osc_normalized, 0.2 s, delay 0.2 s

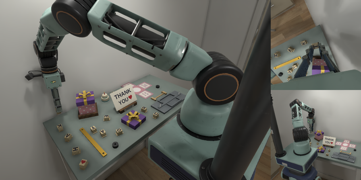R 614 243 909, 2 8 -100, 98 -18 0, 23. Base. Camera -98 383 1358, 63 -58 -51, -69 -73 -3

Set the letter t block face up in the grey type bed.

[-0.098, -0.142, 0.294, -0.022, -0.006, 0.229, 1.00, 0.000, 0.000, 0.000]
